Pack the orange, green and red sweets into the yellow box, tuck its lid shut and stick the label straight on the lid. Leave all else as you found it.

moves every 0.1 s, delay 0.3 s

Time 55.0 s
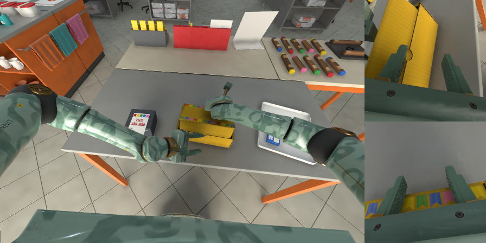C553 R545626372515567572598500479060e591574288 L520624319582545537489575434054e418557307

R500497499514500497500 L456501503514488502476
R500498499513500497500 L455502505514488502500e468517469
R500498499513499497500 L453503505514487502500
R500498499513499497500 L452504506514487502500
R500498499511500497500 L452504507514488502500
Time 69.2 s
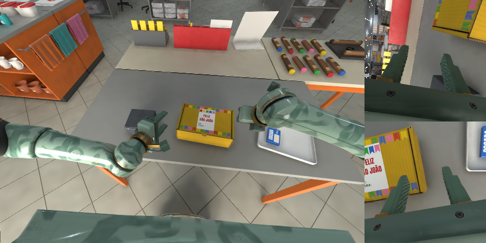C553 R563604331510587549598500480051e620564270 L485607336541530586494595470050e395565291

done
